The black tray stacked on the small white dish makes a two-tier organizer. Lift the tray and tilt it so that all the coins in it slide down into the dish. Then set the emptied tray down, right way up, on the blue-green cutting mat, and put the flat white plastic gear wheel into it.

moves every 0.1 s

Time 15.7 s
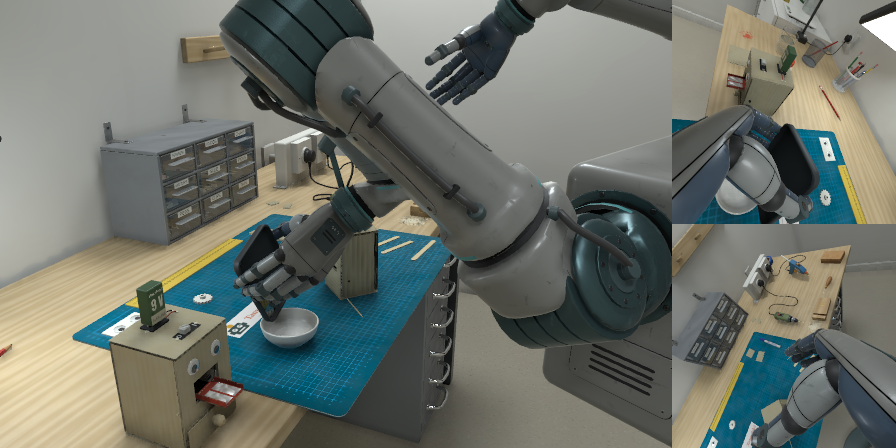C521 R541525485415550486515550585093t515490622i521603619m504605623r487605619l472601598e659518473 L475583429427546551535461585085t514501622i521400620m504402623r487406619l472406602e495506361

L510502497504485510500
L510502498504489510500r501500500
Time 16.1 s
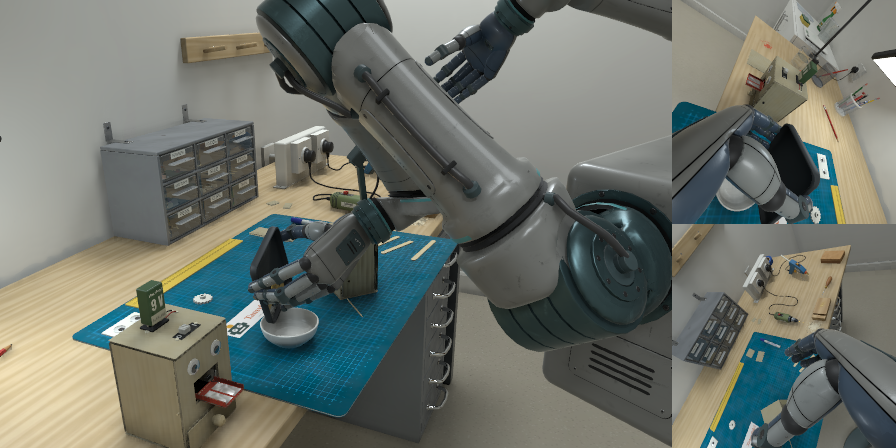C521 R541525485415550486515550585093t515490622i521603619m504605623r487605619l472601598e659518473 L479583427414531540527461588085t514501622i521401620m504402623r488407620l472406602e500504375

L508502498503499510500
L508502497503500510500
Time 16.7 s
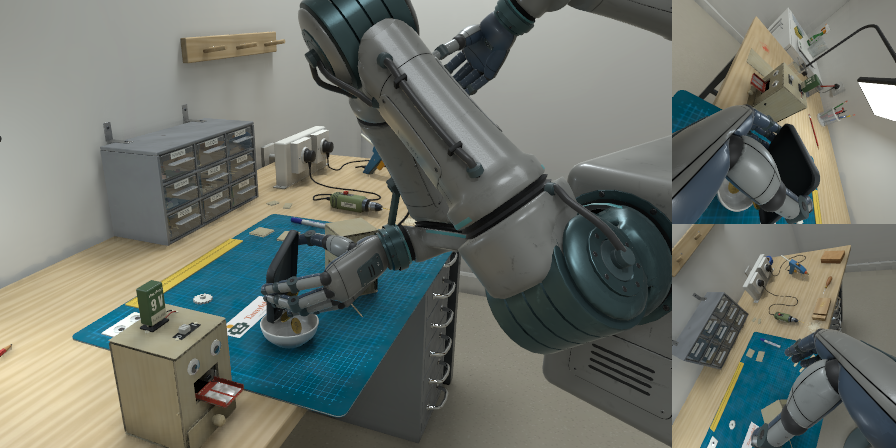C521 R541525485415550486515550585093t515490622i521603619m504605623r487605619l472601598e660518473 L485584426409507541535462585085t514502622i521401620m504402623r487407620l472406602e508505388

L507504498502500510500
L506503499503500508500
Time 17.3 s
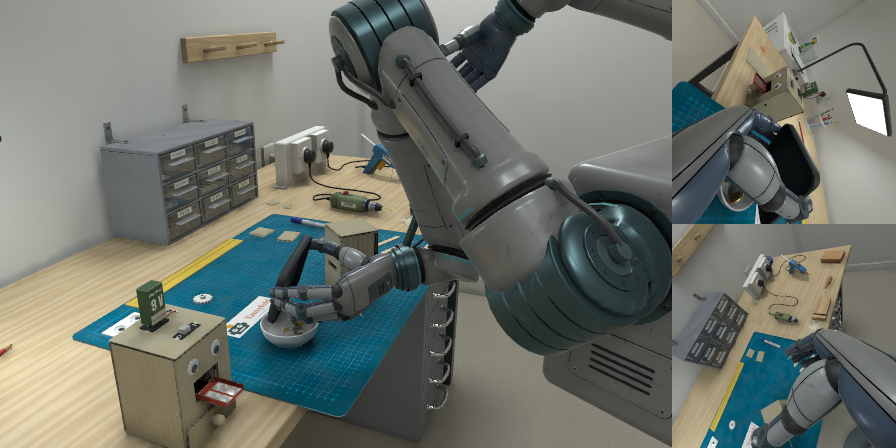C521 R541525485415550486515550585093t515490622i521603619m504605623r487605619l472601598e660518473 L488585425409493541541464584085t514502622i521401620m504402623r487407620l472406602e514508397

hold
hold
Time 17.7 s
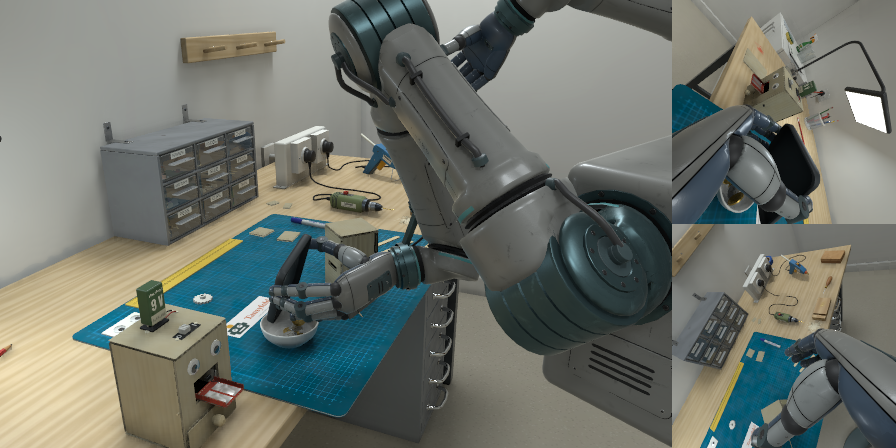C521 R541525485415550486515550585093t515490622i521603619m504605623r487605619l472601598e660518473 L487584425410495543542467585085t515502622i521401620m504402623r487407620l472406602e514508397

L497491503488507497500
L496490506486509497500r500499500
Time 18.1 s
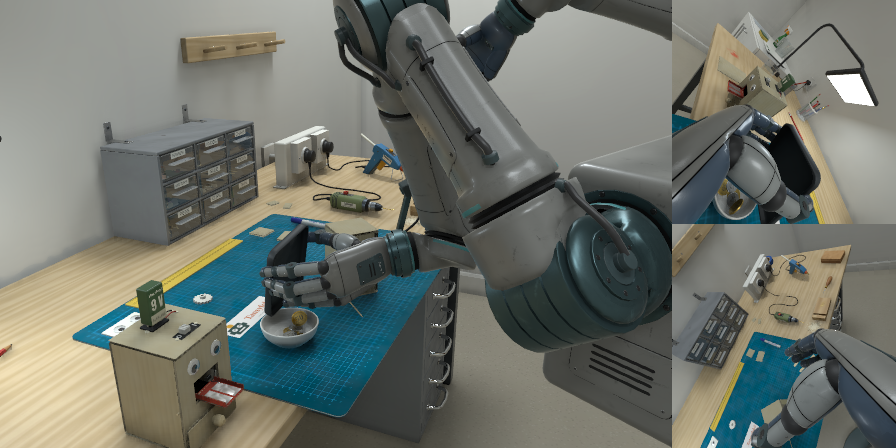C521 R541525485415550486515550585093t515490622i521603619m504605623r487605619l472601598e660518473 L485581429416511554552483584085t515501622i521401620m504402623r487407619l472406602e515502390

L492492514484510496500r501501500
L492492516484510496500
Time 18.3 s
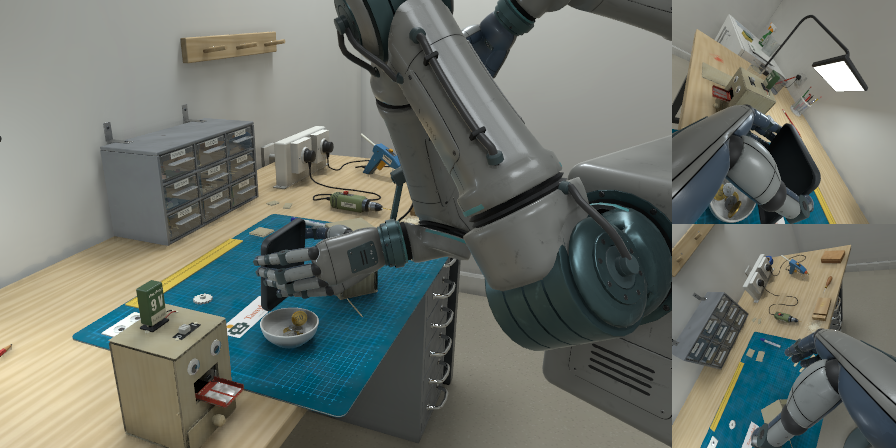C521 R541525485415550486515550585093t515490622i521603619m504605623r487605619l472601598e660518473 L484579432421520558558491581085t515501622i521401620m504402623r487407619l472406602e515499387

L491493517484510497500
L490494519484510497500
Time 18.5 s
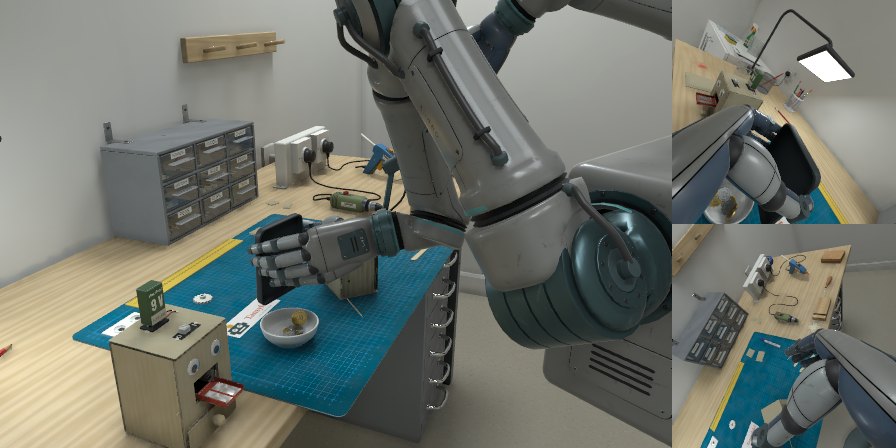C521 R541525485415550486515550585093t515490622i521603619m504605623r487605619l472601598e660518473 L482578436426529561563499577085t516501622i521401620m504402623r488407619l472406602e514498383

L490496520484510496500t501466497r500499500
L490497521484510496500
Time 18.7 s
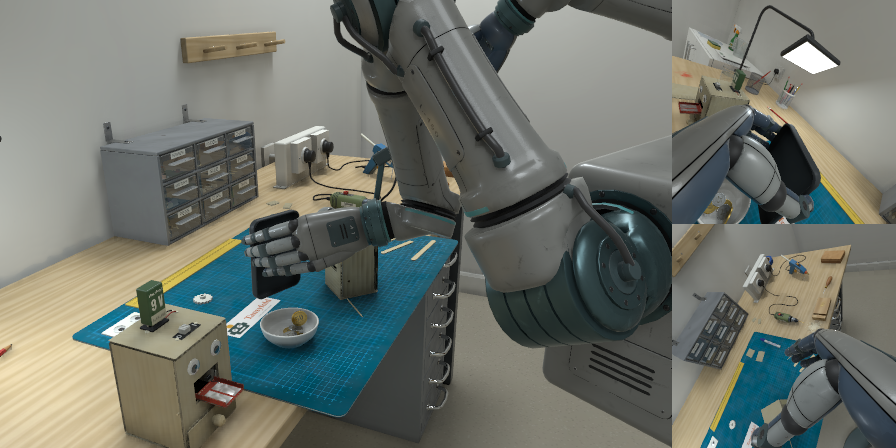C521 R541525485415550486515550585093t515490622i521603619m504605623r487605619l472601598e660518473 L480578441432539562569506572085t515501622i521401620m504402623r487407619l472406602e514497380

L490497522484510496500
L489498523484510496500r500501500
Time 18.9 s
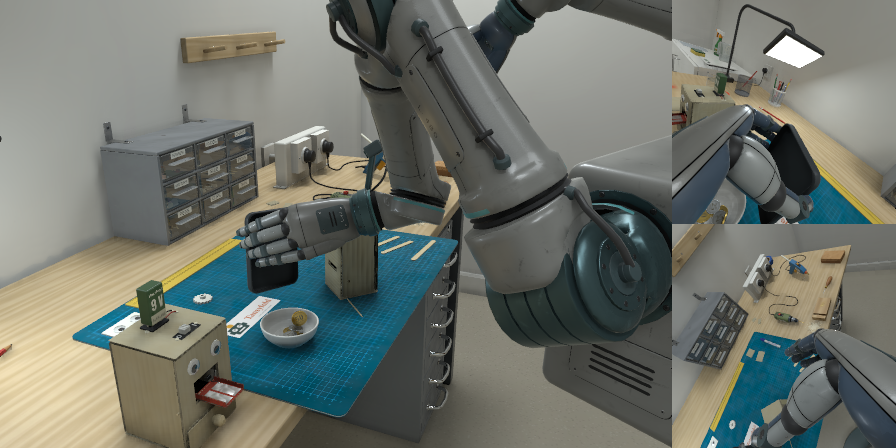C521 R541525485415550486515550585093t515490622i521603619m504605623r487605619l472601598e660518473 L477578445438549561574512566085t515501622i521401620m504402623r487407619l472406602e513496379

L489499524484510496500
L489501524484510496500
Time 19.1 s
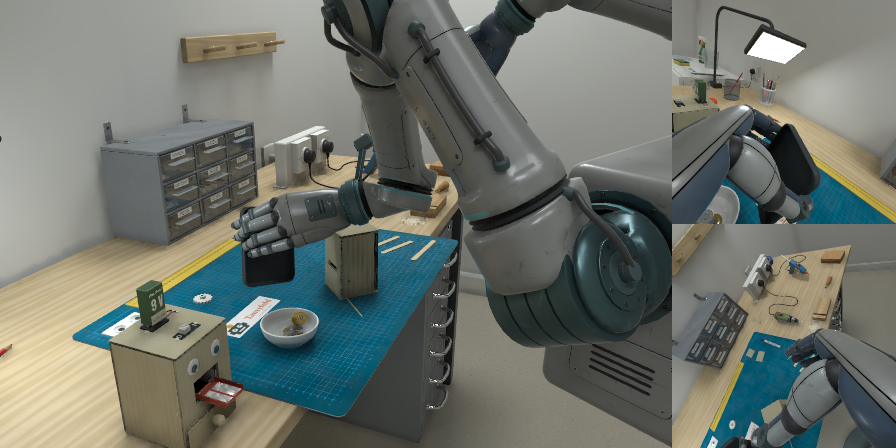C521 R541525485415550486515550585093t515490622i521603619m504605623r487605619l472601598e660518473 L475578451444558559579518558085t515501622i521401620m504402623r487407619l472406602e512497378

L489502524484510496500r500499500
L489502524484510496500
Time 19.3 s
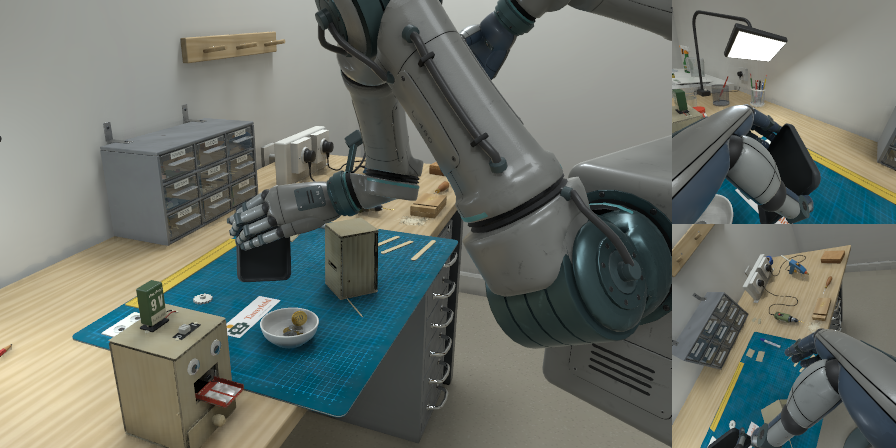C521 R541525485415550486515550585093t515490622i521603619m504605623r487605619l472601598e660518473 L473579456450567555584522550085t515501622i521401620m504402623r487407619l472406602e510498378

L490503524484510496500
L490504523484510496500
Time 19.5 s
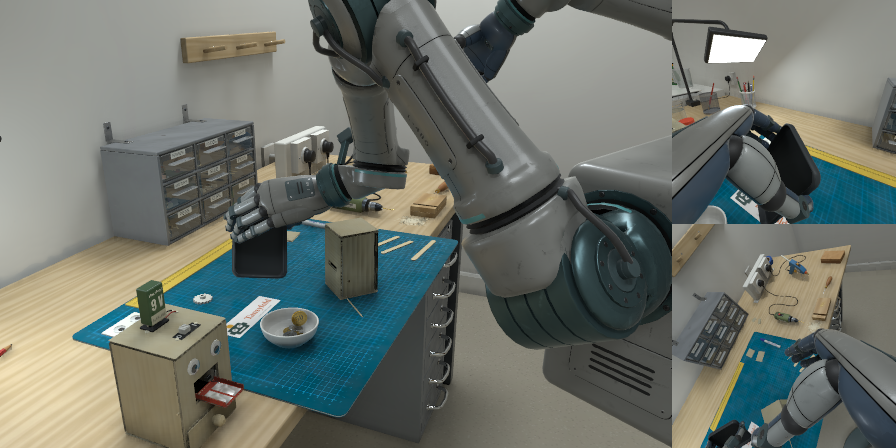C521 R541525485415550486515550585093t515490622i521603619m504605623r487605619l472601598e660518473 L471580460455573551587524543085t515501622i521401620m504402623r487407619l472406602e509499379

L490505523484510496500r501501500
L490506523484510496500
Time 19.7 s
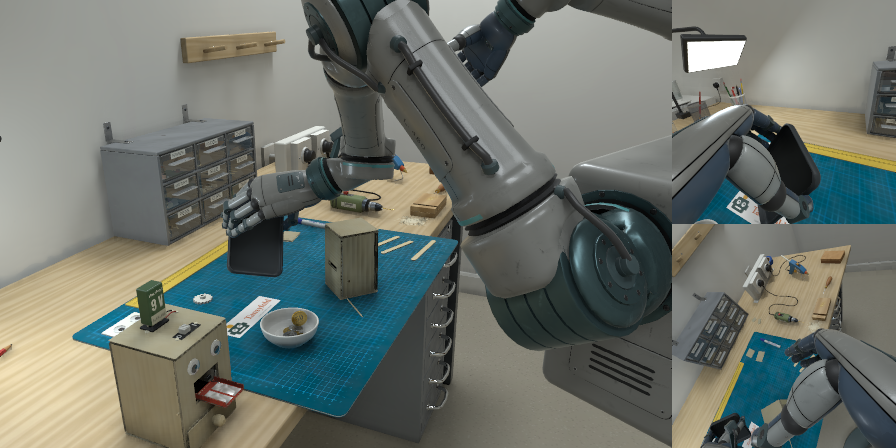C521 R541525485415550486515550585093t515490622i521603619m504605623r487605619l472601598e660518473 L469582464461580545591526533085t515501622i521401620m504402623r487407619l472406602e508500380

L491507523484510496500
L492508522484510496500r500499500
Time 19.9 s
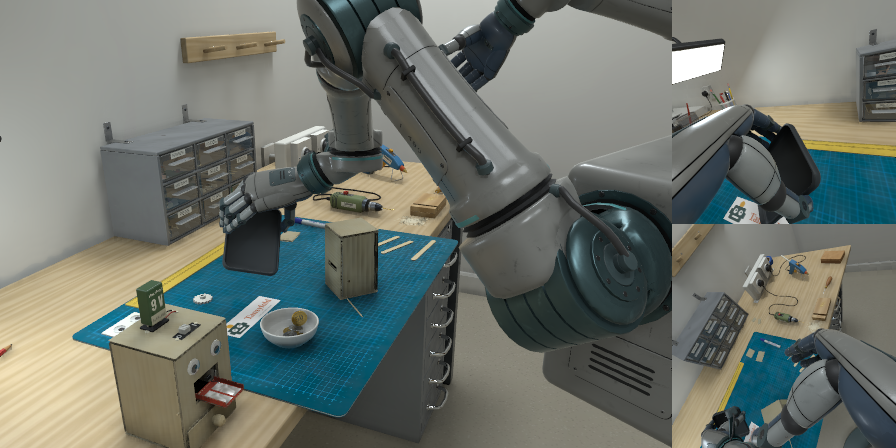C521 R541525485415550486515550585093t515490622i521603619m504605623r487605619l472601598e660518473 L467584470468588536594526521085t515501622i521401620m504402623r488407619l472406602e507503383

L492509521484511496500
L492510520484510496500
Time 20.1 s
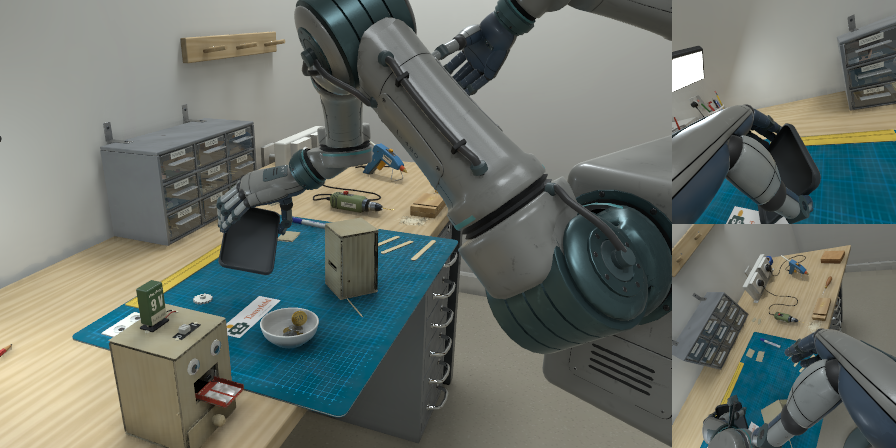C521 R541525485415550486515550585093t515490622i521603619m504605623r487605619l472601598e660518473 L466587475473593527596525510085t515501622i521401620m504402623r487406619l472406602e506505386

L493510519484510497500
L494511518484510497500r500501500
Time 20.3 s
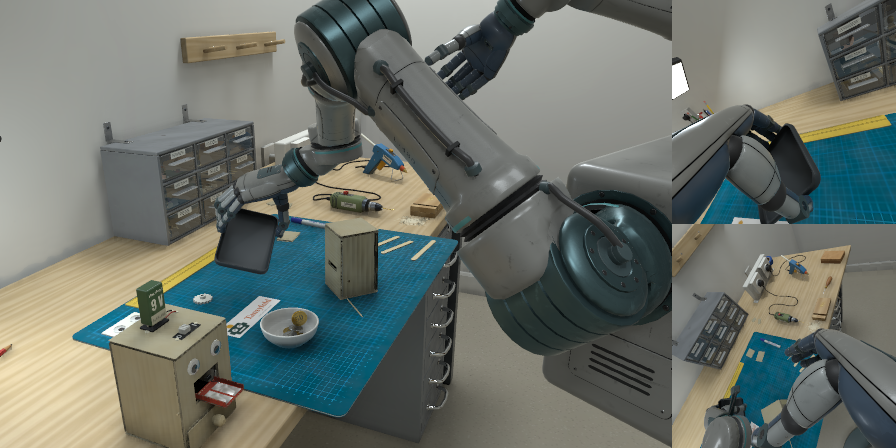C521 R541525485415550486515550585093t515490622i521603619m504605623r487605619l472601598e660518473 L465589478477596517597523500085t515501622i521401620m504402623r487406619l472406602e506508390

L494511516484510496500
L495512515484510496500
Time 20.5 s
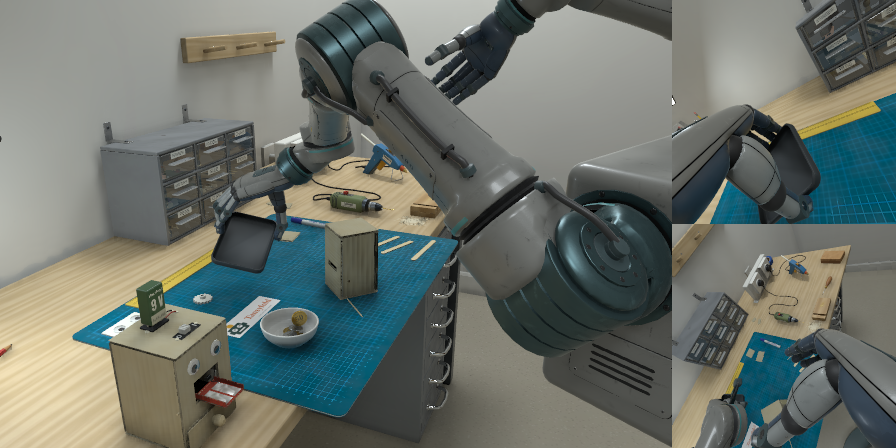C521 R541525485415550486515550585093t515490622i521603619m504605623r487605619l472601598e660518473 L464592481482598507598519490085t515501622i521401620m504402623r487407619l472406602e506512394

L495513514484510496500t500466497r500498500
L496514514484510496500
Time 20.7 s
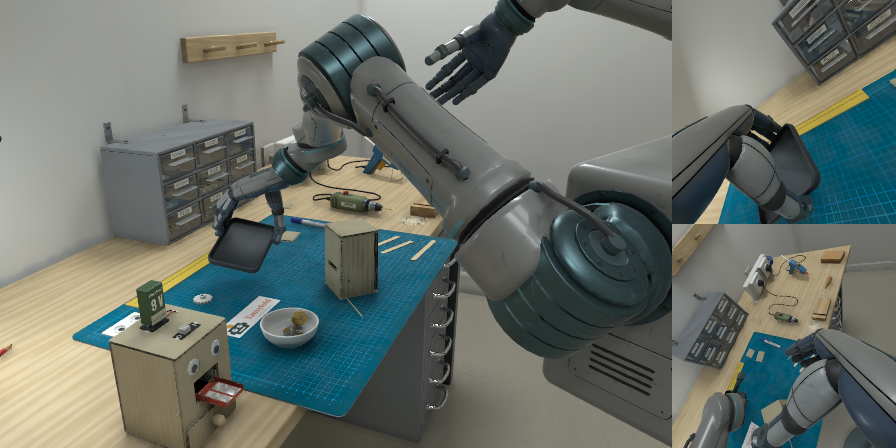C521 R541525485415550486515550585093t515490622i521603619m504605623r487605619l472601598e659518473 L463595484485599496597514481085t515501622i521401620m504402623r487406619l472406602e506516398

L496513512485510497500
L497513510486509497500r501502501
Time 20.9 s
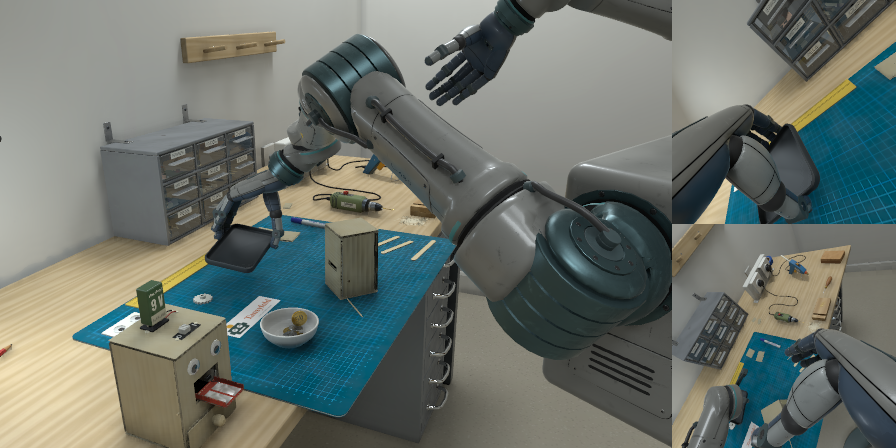C521 R541525485415550486515550585093t515490622i521603619m504605623r487605619l472601598e659518473 L462598486487598486596508473085t514501622i521401620m504402623r487406619l472406602e506521403

L498513509487508497500r501504501
L499514508488508497500t502467497
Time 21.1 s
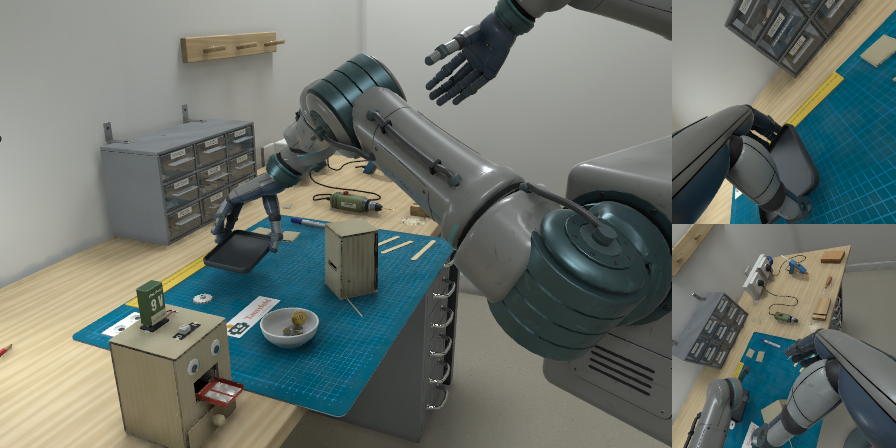C521 R541525485415550486515550585093t515490622i521603619m504605623r487605619l472601598e659518473 L462601488489597477594503467085t514501622i521401620m504402623r488407620l472406602e507526407

L499516507490507498500
L498519506492505499500
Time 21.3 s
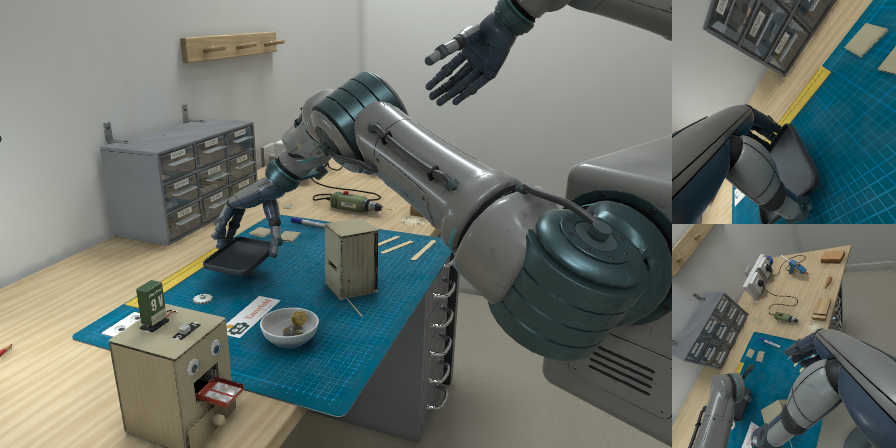C521 R541525485415550486515550585093t515490622i521603619m504605623r487605619l472601598e660518473 L462604489489595470592499462085t514501622i521401620m504402623r488407620l472406602e509531410

L497520505
L498520503499501500500
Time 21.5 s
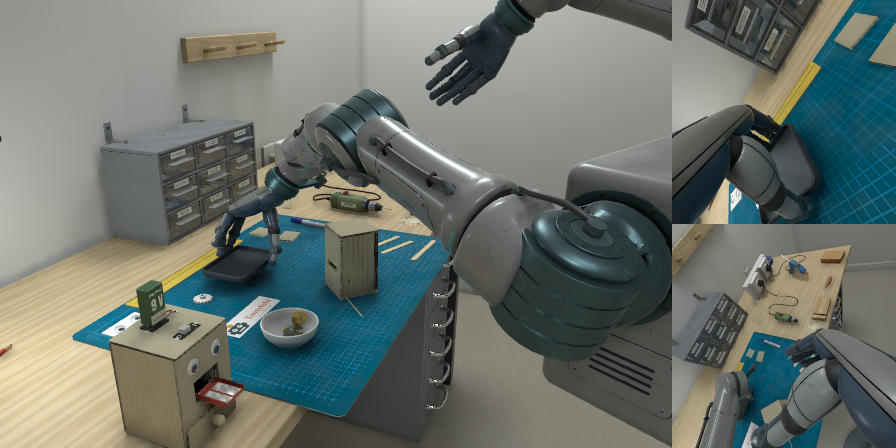C521 R541525485415550486515550585093t515490622i521603619m504605623r487605619l472601598e660518473 L461609490489594468592497461085t514501622i521401620m504402623r488408620l472406602e509536412

L499516502500500500500r500502500
L500511501t502466497
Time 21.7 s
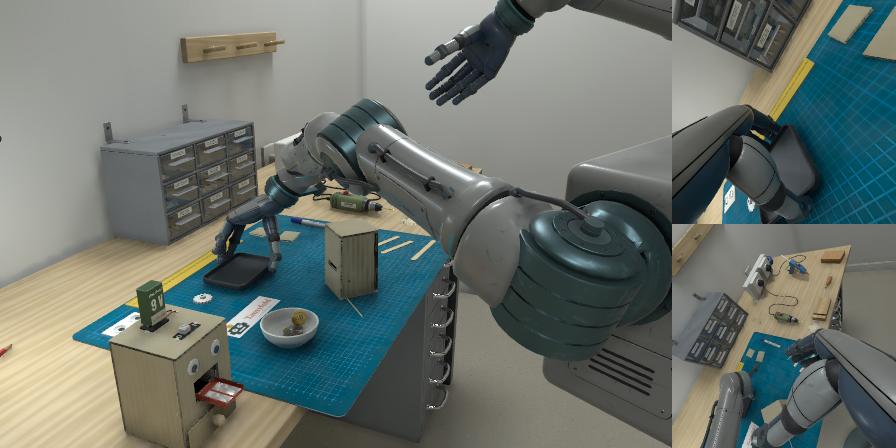C521 R541525485415550486515550585093t515490622i521603619m504605623r487605619l472601598e660518473 L461612490489594468592497461085t514501622i521401620m504402623r487408620l472406602e510539413

L500505500
hold
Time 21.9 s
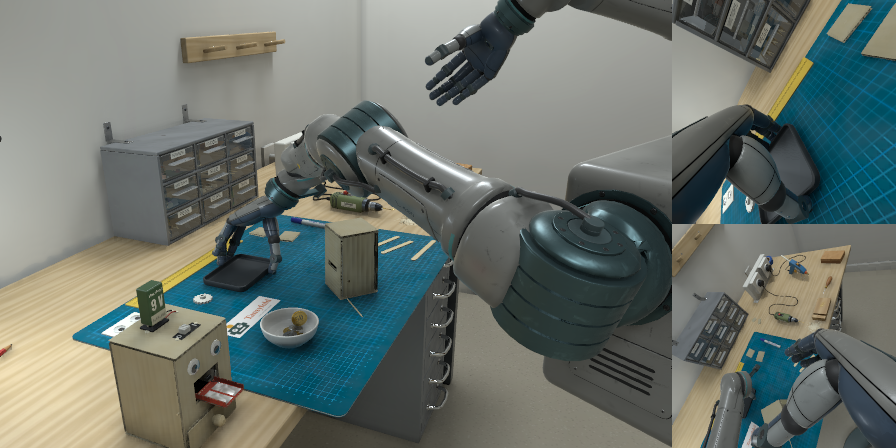C521 R541525485415550486515550585093t515490622i521603619m504605623r487605619l472601598e660518473 L461612490489594468592497461085t515501622i521401620m504402623r487408620l472406602e510540413

Lr500501500
hold
Lt502474500i500514503m500509501r500501500
Lt501491500i500505501m500503500r500501500
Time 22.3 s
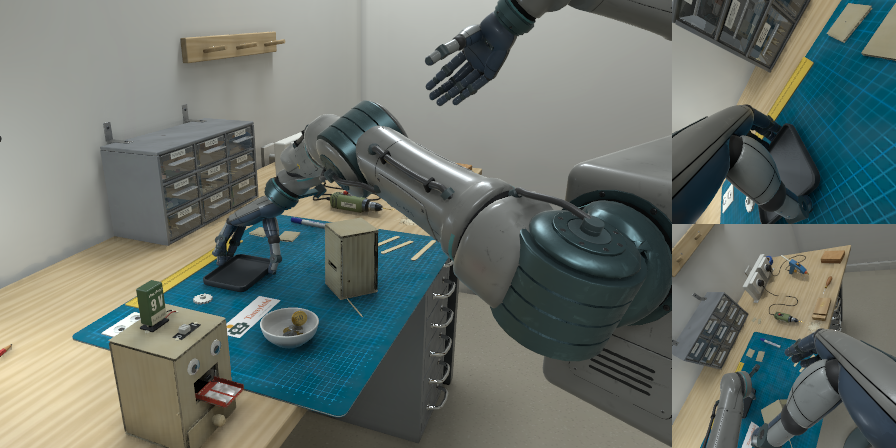C521 R541525485415550486515550585093t515490622i521603619m504605623r487605619l472601598e660518473 L461613490489594468592497461086t515501622i521400620m504402623r487407620l472406602e510540413

Lt500501500i500499500m500499500r500499500l500499500
Lt500503500i500499500m500497500r500497500l500497499
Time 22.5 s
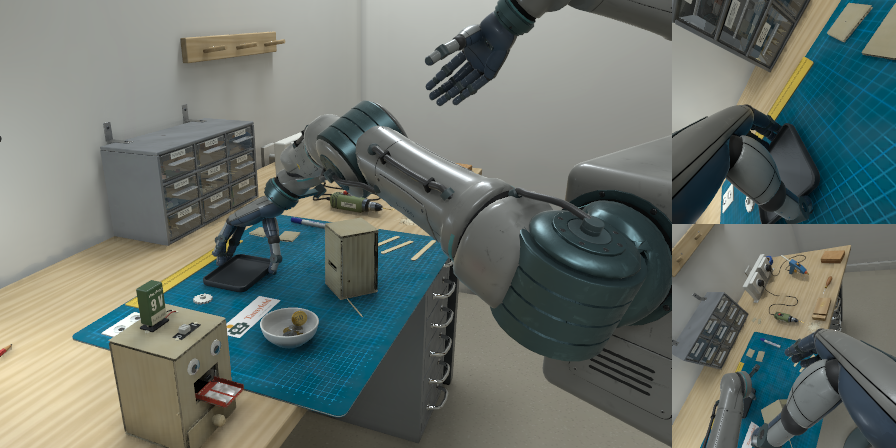C521 R541525485415550486515550585093t515490622i521603619m504605623r487605619l472601598e660518473 L461613490489594468592497461088t514503622i521399620m504400623r487407619l472405602e509540413

Lt500505500i500499500m500495500r500495500l500496498
Lt501507500i500499500m500494500r500487500l500493496
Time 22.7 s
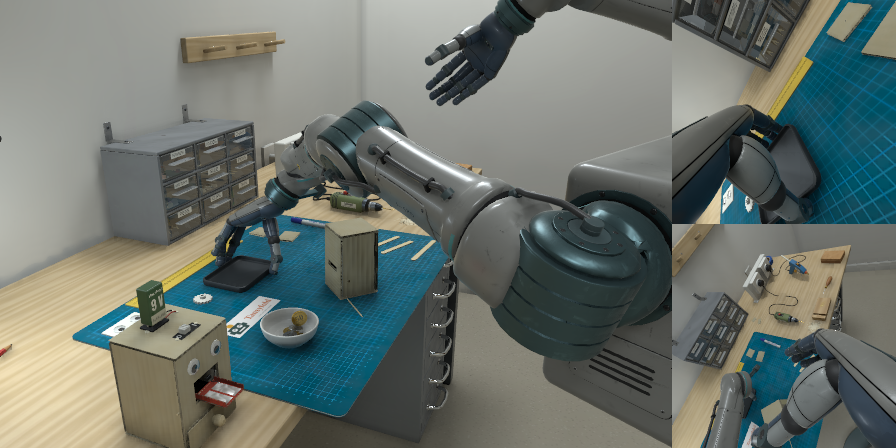C521 R541525485415550486515550585093t515490622i521603619m504605623r487605619l472601598e660518473 L461613490489594468592497461092t514505622i521398620m504398623r487404620l472403601e509540413

Lt501507500i500498500m500496500r500490500l500495497
Lt502506499
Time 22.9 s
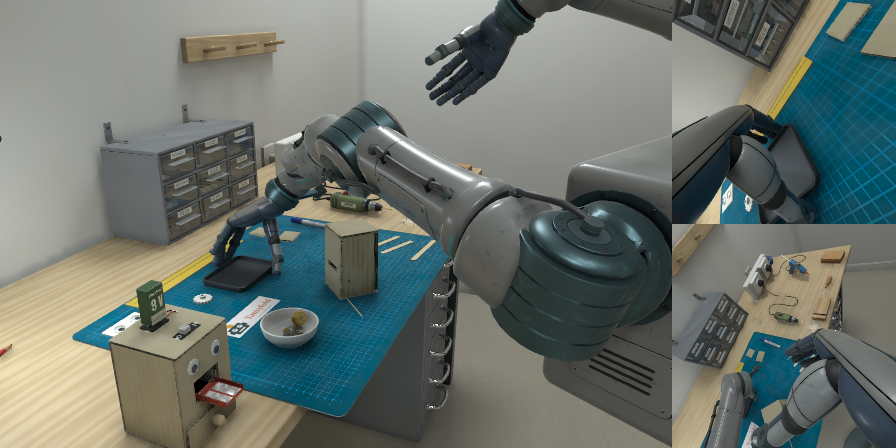C521 R541525485415550486515550585093t515490622i521603619m504605623r487605619l472601598e660518473 L462613490489594468592497461093t515511622i521398619m504395623r487395620l472399599e509540413

L500499500i500498499
L499490500t500499500
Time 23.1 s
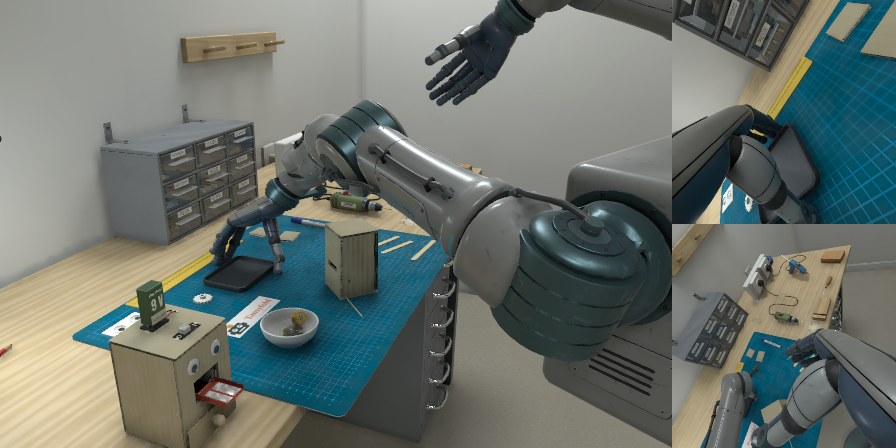C521 R541525485415550486515550585093t515490622i521603619m504605623r487605619l472601598e660518473 L462613490489594468592497461093t516512622i521396619m504395623r487395620l472399598e509540413

L498480497502499500500
L494478489507496499500l500501501
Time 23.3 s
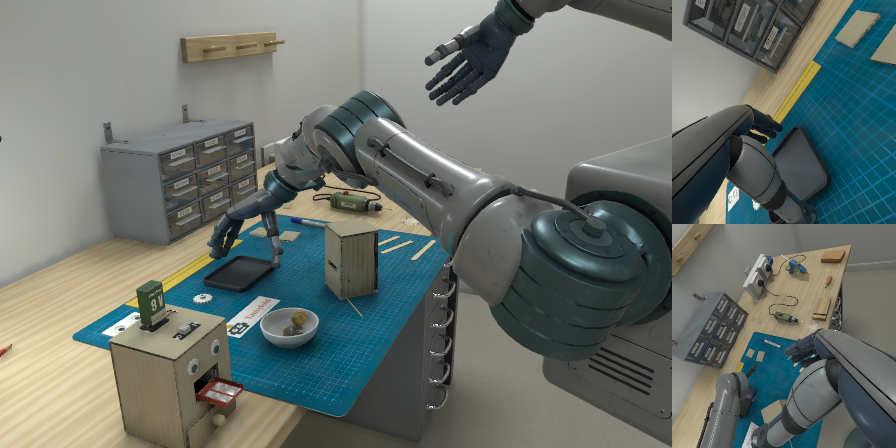C521 R541525485415550486515550585093t515490622i521603619m504605623r487605619l472601598e660518473 L461608489490595470592498462093t515511622i521396619m504395623r487395620l472399598e509537412

L491482481512493497500i500501500
L488488475515492497500l500500501
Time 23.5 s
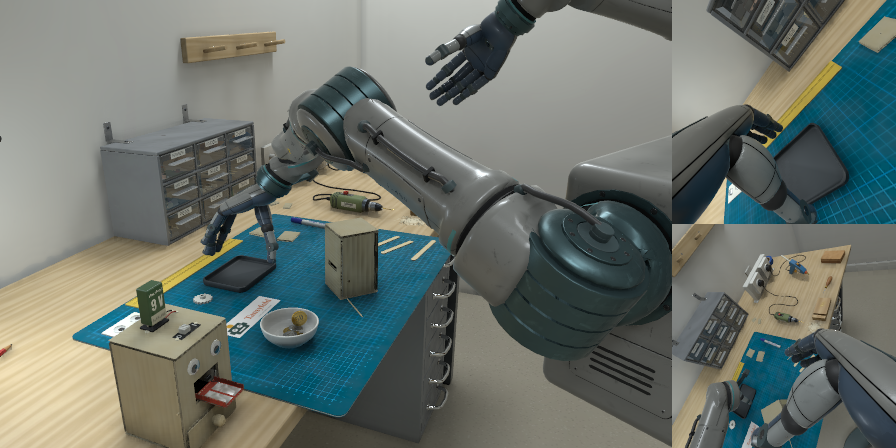C521 R541525485415550486515550585093t515490622i521603619m504605623r487605619l472601598e660518473 L459604485493598480595500467093t515510622i521396619m504395623r487395620l472399599e505530406

L487493472516491497500l500499500
L487496472516491496500
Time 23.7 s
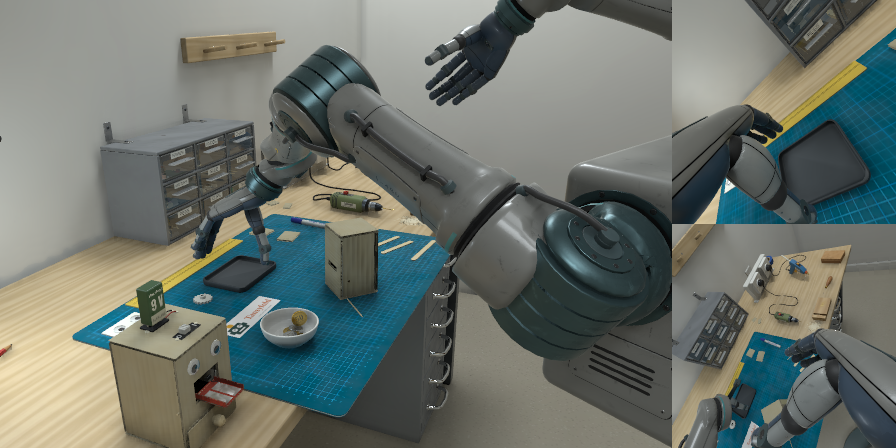C521 R541525485415550485515550585093t515490622i521603619m504605623r487605619l472601598e660518473 L456603479496600492597502474093t515510622i521397619m504395623r487395620l472399599e499524398

L486498471516491496500
L486500471517491497500
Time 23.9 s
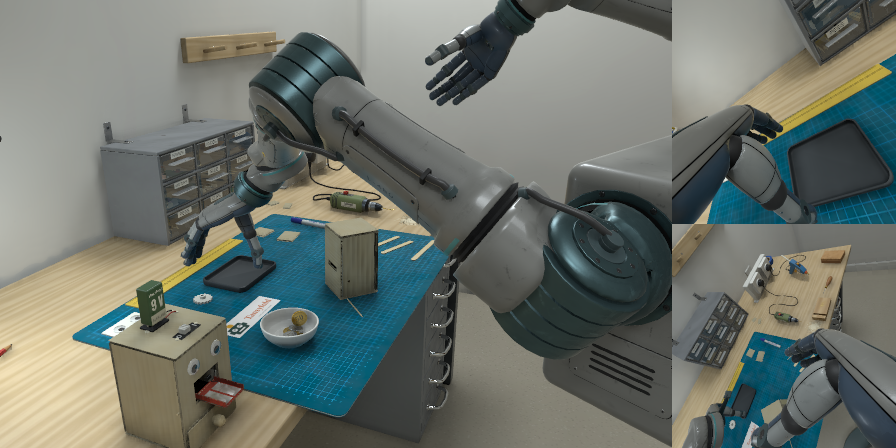C521 R541525485415550485515550585093t515490622i521603619m504605623r487605619l472601598e660518473 L453603473498600504598502481093t515510622i521397619m504395623r487395620l472399598e495520389

L486501471517490497500
L487503472516491496500
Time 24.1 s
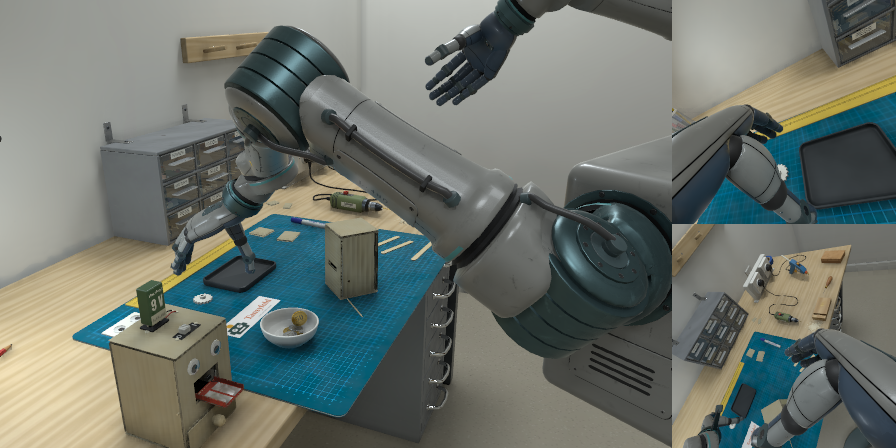C521 R541525485415550485515550585093t515490622i521603619m504605623r487605619l472601598e660518473 L449603467500599516599502489093t515510622i521397619m504395623r487395620l472399598e491519380

L488505474514492497500
L491507481511493498500
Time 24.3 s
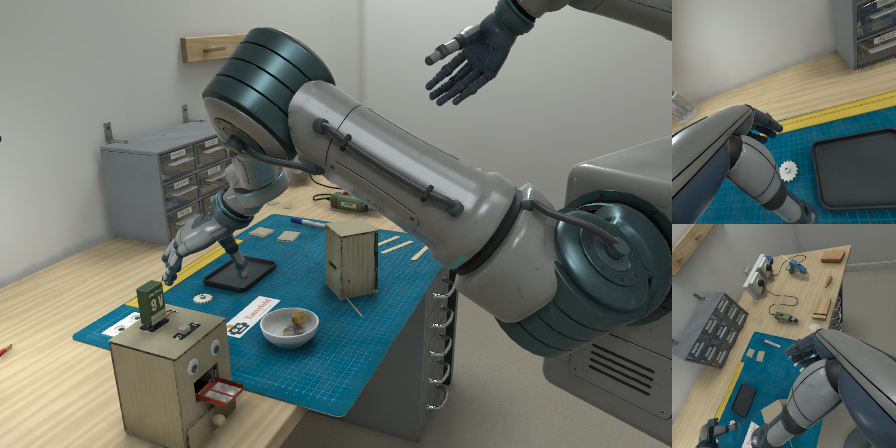C521 R541525485415550485515550585093t515490622i521603619m504605623r487605619l472601598e660518473 L447604462500597526600501494093t515510622i521397619m504395623r487395620l472399598e488519372

L494508487508495498500
L497505494505497499500
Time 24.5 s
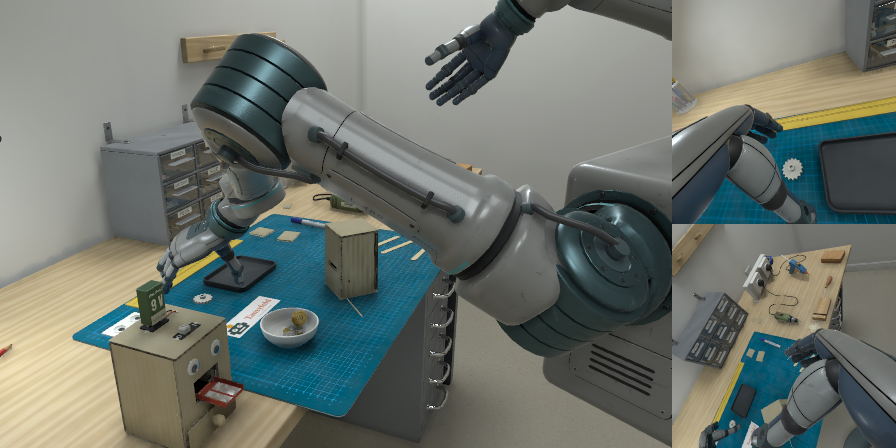C521 R541525485415550486515550585093t515490622i521603619m504605623r487605619l472601598e660518473 L446605460501595531600500498093t515510622i521397619m504395623r487395620l472399598e486520368

hold
L500500500500500500500
hold
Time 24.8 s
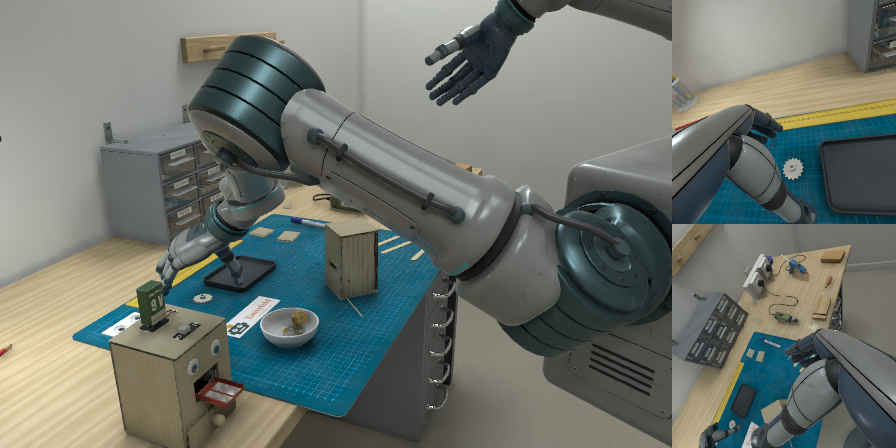C521 R541525485415550486515550585093t515490622i521603619m504605623r487605619l472601598e660518473 L446606460500595532600500498093t515510622i521397619m504395623r487395620l472399598e486520367

hold
Li499499500m500506501r500501500
Li497500500m500526499r500518503l500506503
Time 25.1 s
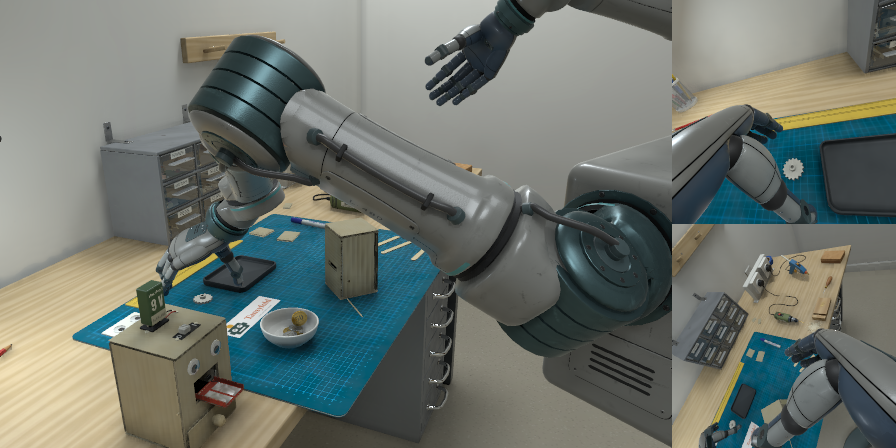C521 R541525485415550486515550585093t515490622i521603619m504605623r487605619l472601598e660518473 L446606460500595532600500498093t515510622i521396619m504398624r487396620l472399599e486520367

Li496500500m501554484r501547496l502529507
Li495500500m502559468r503566472l507556495
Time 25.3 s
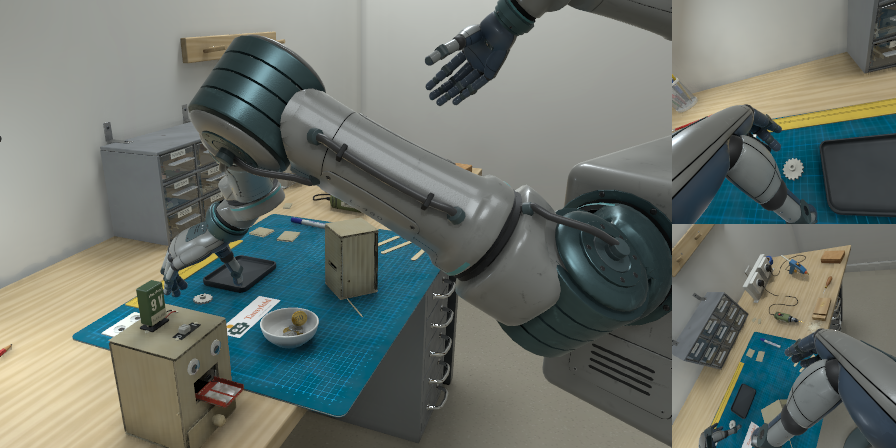C521 R541525485415550486515550585093t515490622i521603619m504605623r487605619l472601598e660518473 L446606460500595532600500498080t515510622i518397619m505433618r487426621l472415605e486520367

Lm502542466r504552462l509559475
Lm501519477r503529463l508541467
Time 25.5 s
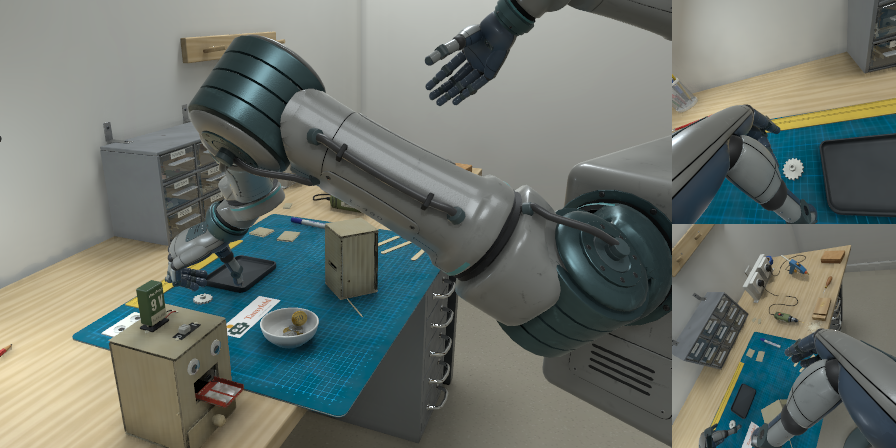C521 R541525485415550486515550585093t515490622i521603619m504605623r487605619l472601598e660518473 L446606460500595532600500498067t515510622i516396618m506460593r490463593l478459590e486520367

Lm501506490r501508483l504515477
Lm500502496r500502496l502504492
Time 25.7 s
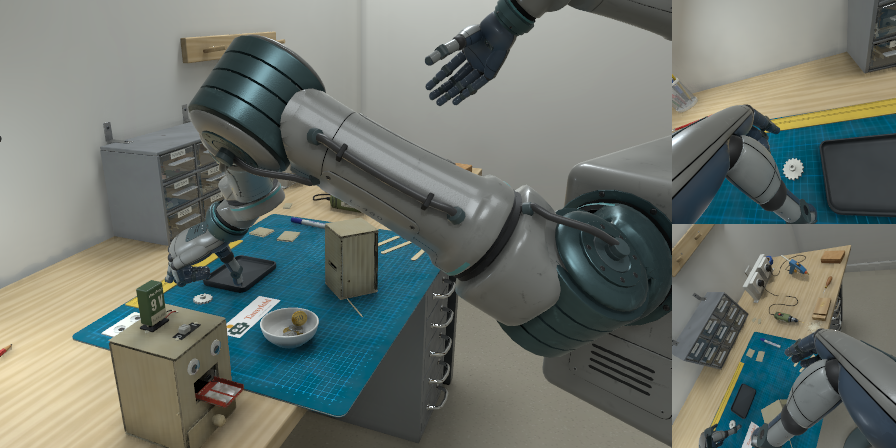C521 R541525485415550486515550585093t515490622i521603619m504605623r487605619l472601598e660518473 L446606460500595532600500498065t515510622i515396618m506463588r491468582l481466575e486520367

L500501500t500494500i500505502r500501495l502501495
L499504501t500488500i500511503
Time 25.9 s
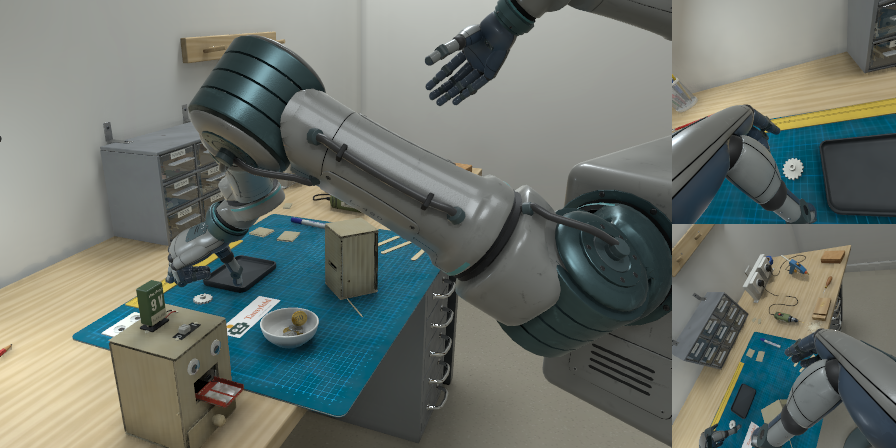C521 R541525485415550486515550585093t515490622i521603619m504605623r487605619l472601598e660518473 L446606460500595532600500498061t515507622i515399619m506464587r491468581l481467573e486520367

L498507501i500511503
L498509501500500499500t500491499i500510501
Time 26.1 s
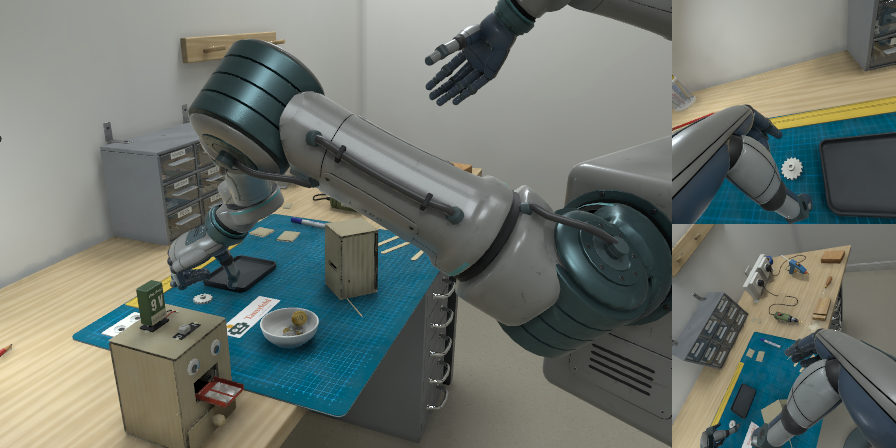C521 R541525485415550486515550585093t515490622i521603619m504605623r487605619l472601598e660518473 L445608461501595532600500498049t515499622i515407621m506464587r491468579l482467571e485521368

L498511501t500490493i500510492
L499511500t500489487i501513484
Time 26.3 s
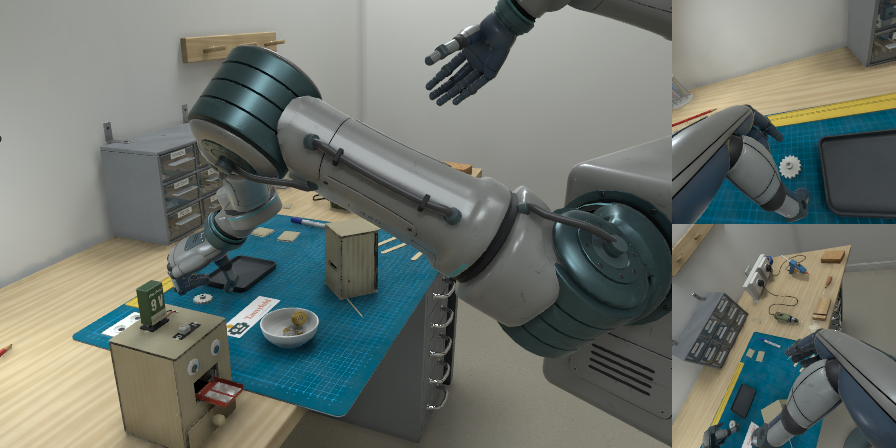C521 R541525485415550486515550585093t515490622i521603619m504605623r487605619l472601598e660518473 L445610461501595532600499498043t515495621i515411621m506464587r491468579l482467571e485522369

L499511500499500500500t500491487i501511485
L500512500t501492490i500503492
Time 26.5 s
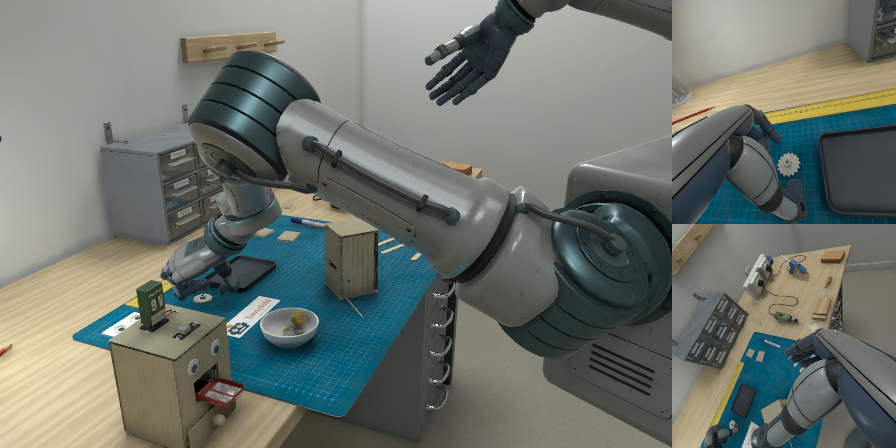C521 R541525485415550486515550585093t515490622i521603619m504605623r487605619l472601598e660518473 L445613461501595531600499498030t515487610i516421607m506464587r491468579l482467571e485523370

L500511501t501494495i500503496
L500510500t501498499i500499500
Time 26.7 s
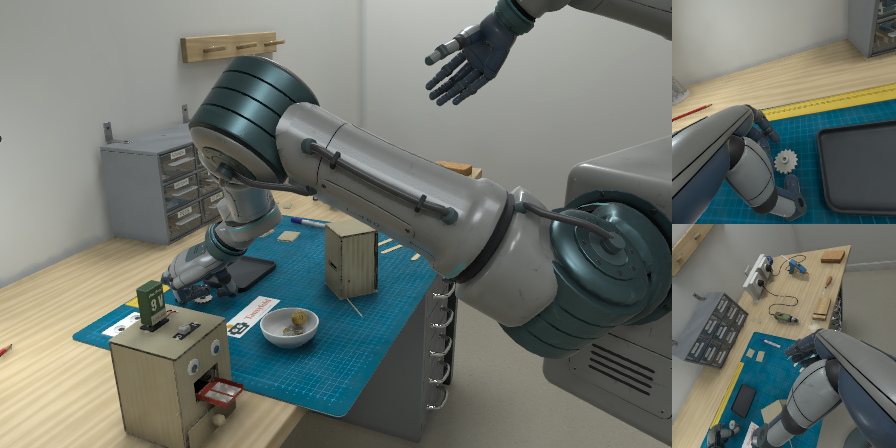C521 R541525485415550486515550585093t515490622i521603619m504605623r487605619l472601598e660518473 L445615461501595531600499498025t516483607i516421606m506464587r491468579l482467571e484524371

L500508500t500496499i501506497m500501499r500501498l501500499
L500505500t500498499i500502499m501500500r500500499l501500500
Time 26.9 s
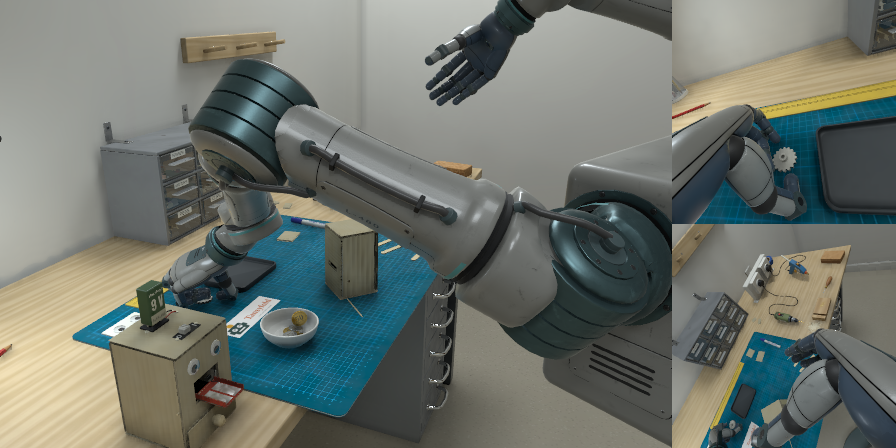C521 R541525485415550486515550585093t515490622i521603619m504605623r487605619l472601598e660518473 L445616461501595531600499498025t516483607i516422606m506464587r491468578l482467570e484525371

Lt500492498i501507498m500501498r500501498l501500499
Lt500499499i500499500m500499501r501500500l500500501
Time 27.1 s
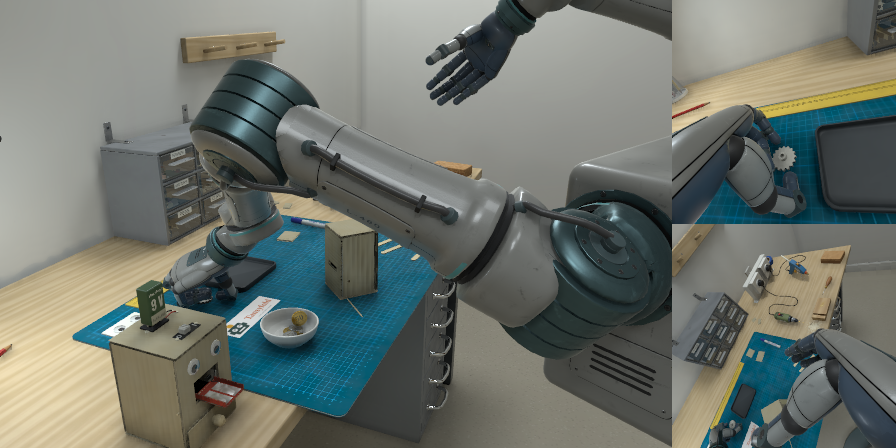C521 R541525485415550486515550585093t515490622i521603619m504605623r487605619l472601598e660518473 L445616461502595531600499498019t516479605i517426604m507464586r491469578l482468570e484525372

Lr501500500
Lt501496499i501504501r500500501
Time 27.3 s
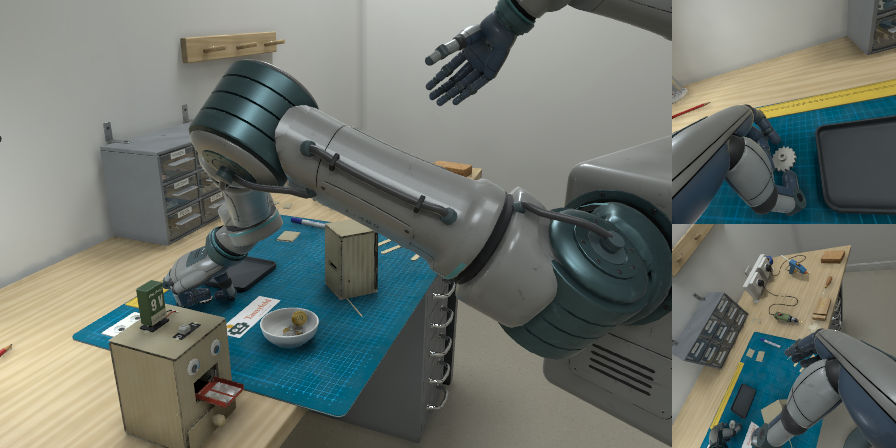C521 R541525485415550486515550585093t515490622i521603619m504605623r487605619l472601598e660518473 L445616461502595531600499498020t517479605i517424605m506464586r492469578l482468570e484525372

Li500504501r499500500
hold
